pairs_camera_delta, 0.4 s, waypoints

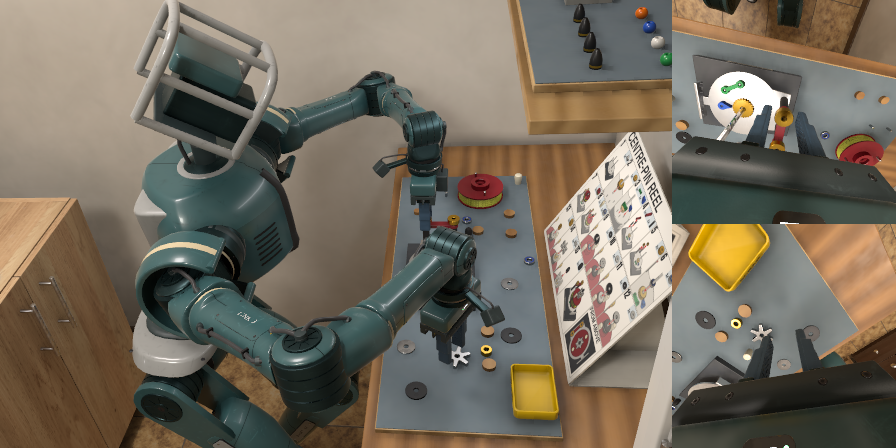R 191 204 1142, 11 79 60, -61 54 -58, 33. L 183 -12 1411, 10 79 60, 17 -61 77, 34. Base. Camera 976, -11 -79 -60

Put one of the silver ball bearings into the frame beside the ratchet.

R: position x=+0 y=+0 z=+0 | L: position x=+22 y=-20 z=-24 rotation rx=-1.2 ry=-8.9 rz=-6.8 | base forward=+0 left=+0 turn_left=+0.0
